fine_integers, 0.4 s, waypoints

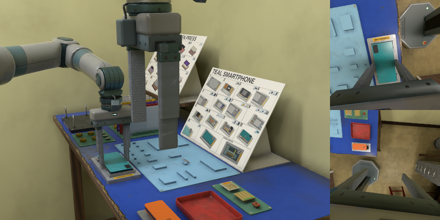R 389 -349 1118, 0 0 -100, 0 -100 0, 128. L 452 241 836, 0 0 -100, -100 -8 0, 71. Base. Camera 219 -871 1285, 33 91 -25, 94 -35 -2
38893,-34910,111836,-31398,0,28,12800,45237,24147,83553,23021,-21335,31,7093,0,0,0

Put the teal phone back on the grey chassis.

38880,-34898,111844,-31387,-1,31,12800,45183,24113,83274,23024,-21339,25,6869,-3,4,2
